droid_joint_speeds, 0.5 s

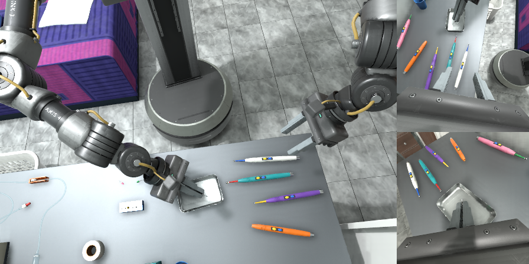R joints 77 22 -96 69 -30 0 -100, 715 -56 20, 43 58 -69, 81 -59 0, 3. L joints 95 29 -108 61 -52 39 -147, 672 201 109, 4 -59 -81, -98 14 -14, 51. Torso joints 700. Camera 838 -17 699, -40 1 -92, 26 96 -10

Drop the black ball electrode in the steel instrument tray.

[0.00, 0.00, 0.00, 0.00, 0.00, 0.00, 0.00, 0.81, 0.00, 0.00, 0.00, 0.00, 0.00, 0.00, 0.00, 0.54, 0.000]
